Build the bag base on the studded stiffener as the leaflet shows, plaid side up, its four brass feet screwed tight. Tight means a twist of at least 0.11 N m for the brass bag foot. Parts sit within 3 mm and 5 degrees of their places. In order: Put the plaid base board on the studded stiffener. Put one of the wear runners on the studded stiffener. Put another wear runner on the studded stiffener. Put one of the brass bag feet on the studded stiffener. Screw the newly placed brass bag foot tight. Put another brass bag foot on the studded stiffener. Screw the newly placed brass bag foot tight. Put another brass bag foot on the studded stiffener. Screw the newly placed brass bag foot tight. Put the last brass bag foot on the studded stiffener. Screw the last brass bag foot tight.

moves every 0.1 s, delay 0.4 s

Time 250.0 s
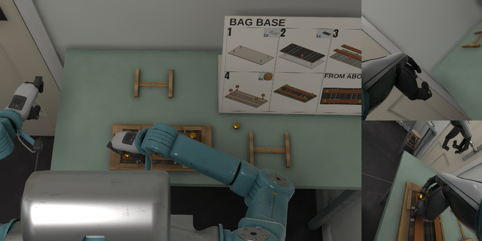C567 R458820362500600500411500545009t514530606i523564608m507545569e546782323 L401796393509591541481542411019t517477606i517430608m506457574e337749304

Rt506506499i496494498
Rt506506498i495494497
Rt507505497
Rt507506497i495494496
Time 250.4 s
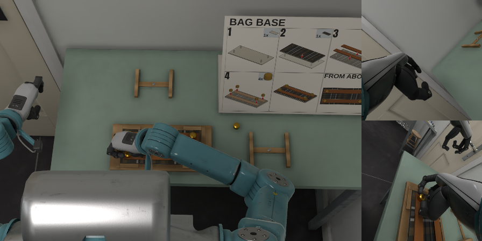C567 R458820362500600500411500545001t508535606i528557607m507545569e546782323 L401796393509591541481542411019t517477606i517430608m506457574e337749304

Rt508506497
Rt508507496i496494496
Rt507507496i496493496
Rt506507496
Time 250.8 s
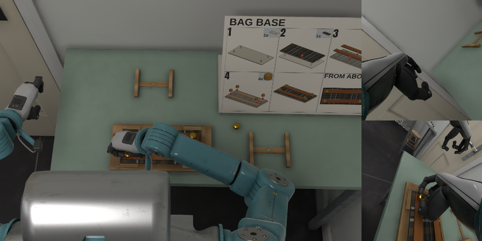C567 R458820362500600500411500545002t510534607i526558608m507545569e546781323 L401796393509591541481542411019t517477606i517430608m506457574e337749304

hold
Rt502499499i500501499
Rt501497499i499504499
hold
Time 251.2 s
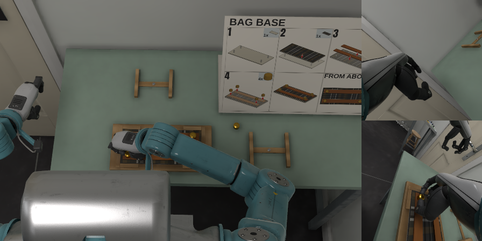C567 R458820362500600500411500545004t516533607i520560609m507545569e546781323 L401796393509591541481542411019t517477606i517430608m506457574e337749304

Rt497498500i503503500
Rt492500500i508500500
Rt488502500i511497500
Rt490503500i508495500
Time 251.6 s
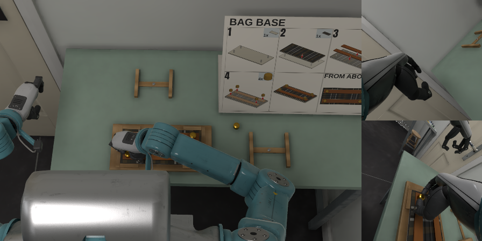C567 R458820362500600500411500545007t519531606i518562608m507545569e546782323 L401796393509591541481542411019t517477606i517430608m506457574e337749304

Rt496505500i503494499
Rt502507499i497492498
Rt506509498i495491497
Rt506507499i495493498
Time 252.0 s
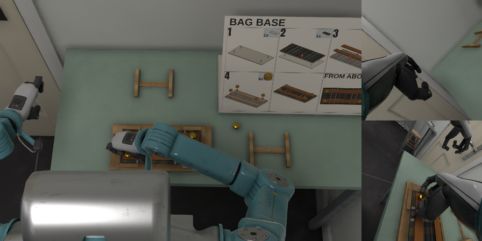C567 R458820362500600500411500545008t512530606i525564608m507545569e546782323 L401796393509591541481542411019t517477606i517430608m506457574e337749304

Rt507506498
hold
Rt507506496i496494496
Rt507506496i495494496
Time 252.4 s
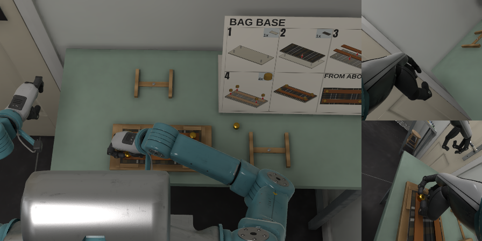C567 R458820362500600500411500545000t508535606i527557607m507545569e546782323 L401796393509591541481542411019t517477606i517430608m506457574e337749304

Rt508507496
Ri496493496
Rt507507496
hold
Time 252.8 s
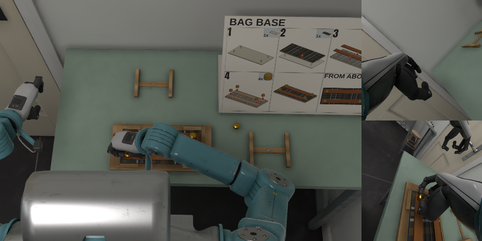C567 R458820362500600500411500545002t511534607i525558609m507545569e546781323 L401796393509591541481542411019t517477606i517430608m506457574e337749304

Rt502499499i498500499
Rt502498499i499503499
Rt501497499i499505499
Rt498498500i501503500
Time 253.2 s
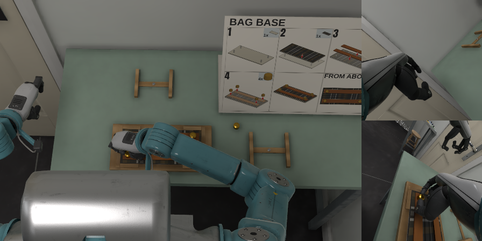C567 R458820362500600500411500545004t517533607i519560609m507545569e546781323 L401796393509591541481542411019t517477606i517430608m506457574e337749304

Rt493500500i506501500
Rt489501500i510498500
Rt489502500i510496500
Rt493503500i505495499
